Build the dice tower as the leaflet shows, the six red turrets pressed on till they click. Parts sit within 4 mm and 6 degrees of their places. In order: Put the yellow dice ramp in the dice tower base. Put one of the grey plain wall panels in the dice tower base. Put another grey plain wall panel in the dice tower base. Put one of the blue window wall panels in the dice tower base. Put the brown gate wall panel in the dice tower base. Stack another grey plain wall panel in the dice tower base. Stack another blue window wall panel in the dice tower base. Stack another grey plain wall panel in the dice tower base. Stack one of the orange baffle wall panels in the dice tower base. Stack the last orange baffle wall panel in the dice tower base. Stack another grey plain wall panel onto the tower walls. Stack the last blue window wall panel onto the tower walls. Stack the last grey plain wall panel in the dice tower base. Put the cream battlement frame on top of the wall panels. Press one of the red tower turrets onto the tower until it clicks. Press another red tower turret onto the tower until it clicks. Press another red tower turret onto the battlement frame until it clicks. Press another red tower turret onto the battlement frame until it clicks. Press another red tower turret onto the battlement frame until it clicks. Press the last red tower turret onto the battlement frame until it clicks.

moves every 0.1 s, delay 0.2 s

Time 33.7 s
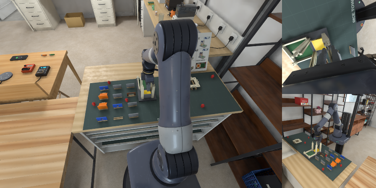C553 R511651374501599486512486402018e521539322

R497474495508500501500
R490481485
R483491473
R476503463
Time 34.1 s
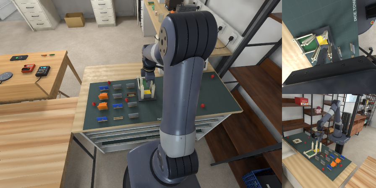C553 R510639373500600501512501401018e523530308

R473513458500499500500
R472521457499499500500
R474525460
R476529463
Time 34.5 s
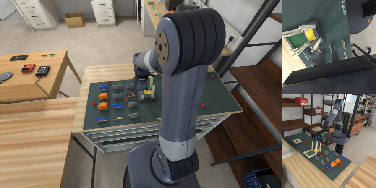C553 R499642357500600501513501401018e520527299

R479531465
R485528475
R491524484499499501500
R496516492
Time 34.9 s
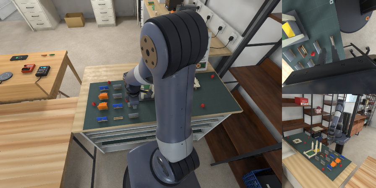C553 R489655341500600501513501401018e514527298

R499509497
hold
hold
R501500500
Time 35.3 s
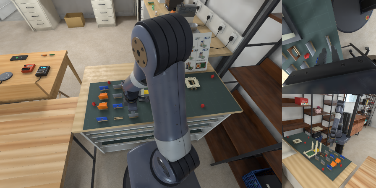C553 R487661338500600500514500401018e509530302

hold
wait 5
R501505499
R501512499501500500500
R501518500
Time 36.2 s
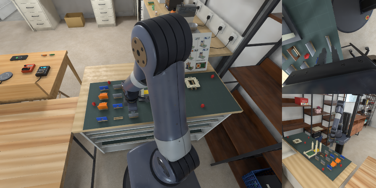C553 R487661339500600500513500401018e509530303

R501520500
R501515500
R501508499
R500503499
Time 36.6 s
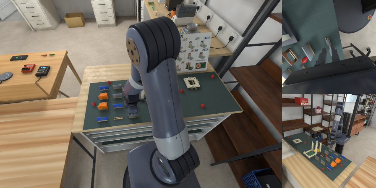C553 R488669338500600500514500401018e506534308

hold
hold
R501500500500500499482
hold
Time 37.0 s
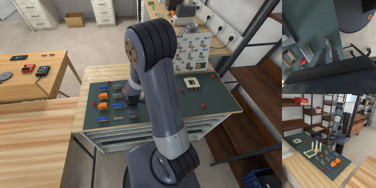C553 R487671338500600501513501401018e505535310

R501500499500500500500
R501499499
hold
hold
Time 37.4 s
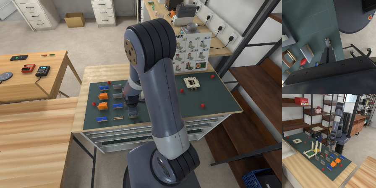C553 R487671338500600501513500401003e505535310

hold
R501493500
R501485500500499500500
R501473503500496500500
R502463506500491500500
R504459511500480500500
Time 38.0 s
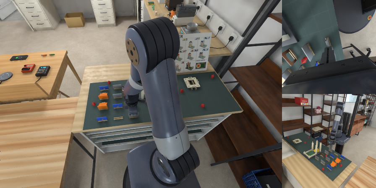C553 R488668338500600501514501401003e506533307

R505460515500470500500
R506465518500465500500
R507467522500464500500
R509470525500463500500
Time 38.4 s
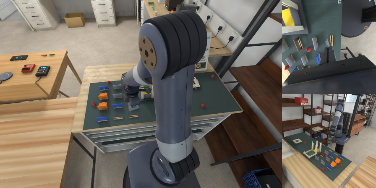C553 R489651343500600501541501409003e514527297

R509473527500463500500
R509475528500464500500
R510477530500463500500
R511480533500463500500
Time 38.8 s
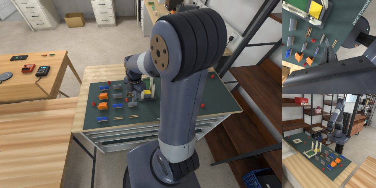C553 R492638353500600501582501443003e518525294

R512482535500465499500
R512486537500472499500
R512492538500481500500
R511500532501491500500
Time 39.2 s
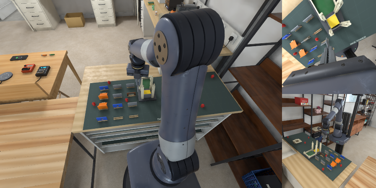C553 R496629367500600501600500494003e520527299

R508507522501497500500
R504508511
R502506503
R501503499
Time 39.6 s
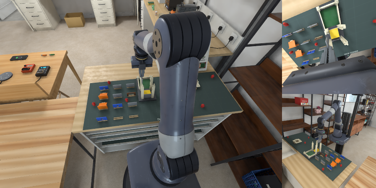C553 R501628381500600501599500512003e520531309

hold
hold
hold
hold
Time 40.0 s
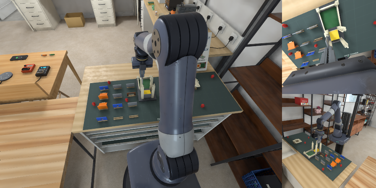C553 R501630382500600501599500512003e519532310

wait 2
R501505500
R501511501
R501515500
R501514500500500501500
R501511499
R500507500
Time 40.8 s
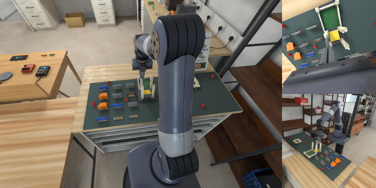C553 R501634382500600501599500512003e519533312

hold
hold
R501499499
hold
